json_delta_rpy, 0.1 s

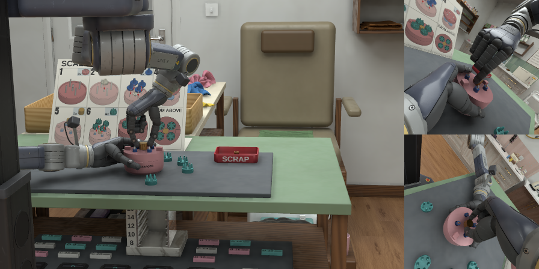R 538 -152 93, -1 1 -100, -39 92 1, 10, tips 15 29 124, 15 64 125, 7 43 74, -10 40 66, -22 39 59. L 536 -153 54, -11 -96 -25, -97 16 -20, 96, tips 14 10 123, 23 -106 124, 4 -102 126, -12 -100 123, -28 -97 106. Base. Camera -1136 -505 485, 97 12 -22, 12 -99 -1

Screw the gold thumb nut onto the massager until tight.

{"right": {"grip": 0.06, "index": {"index_x": 0.3, "index_y": -3.0, "index_z": -1.1}, "ring": {"ring_x": 0.0, "ring_y": 0.0, "ring_z": -1.0}}, "left": {"grip": 0.88, "ring": {"ring_x": 0.7, "ring_y": -1.0, "ring_z": 0.6}}}
